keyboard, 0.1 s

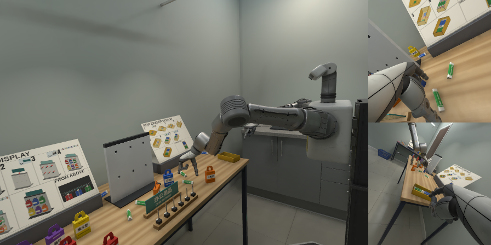R 508 440 1538, -20 97 -17, -88 -25 -41, 0, tips 27 85 102, 31 119 131, 5 43 70, -10 41 64. L -11 489 1074, 0 100 0, 93 0 -36, 68, tips 9 6 134, 16 -109 135, 7 -47 80, -11 -44 71. Base. Camera 553, -1 17 99, 100 7 0

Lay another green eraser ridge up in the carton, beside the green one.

L> d1 s1
